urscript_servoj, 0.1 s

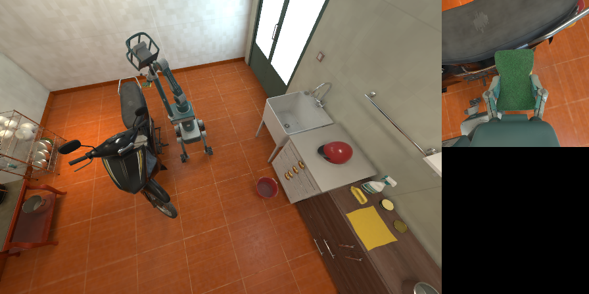R joints -33 16 117 59 30 89, 403 354 174, 14 61 -78, 97 -24 -1, 46. Base. Camera -1377 -46 1493, 45 -14 -88, -30 -96 0
servoj([-0.5772, 0.2727, 2.0496, 1.0333, 0.5294, 1.5455])
rq_move(86)
set_base([0.000, 0.000, 0.0000])

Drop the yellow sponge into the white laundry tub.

servoj([-0.4671, 0.2177, 2.1063, 1.0316, 0.5488, 1.5221])
rq_move(92)
